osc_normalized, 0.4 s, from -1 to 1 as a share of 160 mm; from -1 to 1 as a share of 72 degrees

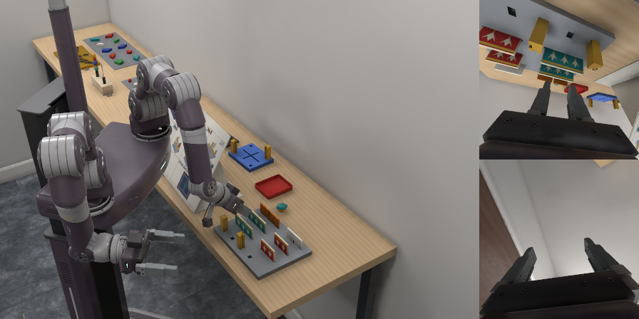R 369 -311 276, 97 24 -7, -24 97 6, 94. L 391 104 101, 31 58 -75, -88 48 0, 34. Base. Camera 864 -1217 1238, -28 78 -56, 95 32 -2

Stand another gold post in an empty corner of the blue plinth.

[0.000, 0.000, 0.000, 0.000, 0.000, 0.000, -1.00, 0.061, -0.398, -0.044, -0.003, -0.004, -0.117, 0.27, 0.000, 0.000, 0.000]
